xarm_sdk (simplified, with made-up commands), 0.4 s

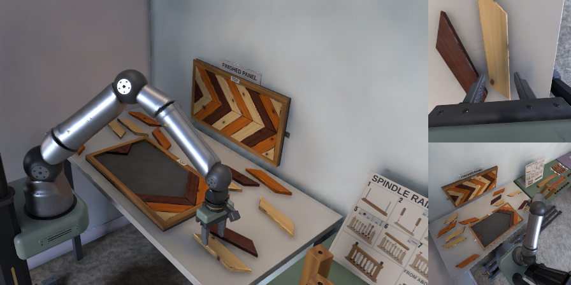R 351 -458 37, 0 1 -100, -100 5 0, 53. Base. Camera -322 -1102 888, 62 62 -49, 73 -68 6
arm.set_servo_cartesian([350.8, -458.2, 36.6, 180.0, 0.5, -92.9])
arm.set_gripper_position(411)
base.move(0.0, 0.0, 0.0)

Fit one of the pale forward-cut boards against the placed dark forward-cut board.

arm.set_servo_cartesian([352.2, -459.5, 14.0, 180.1, 0.2, -93.0])
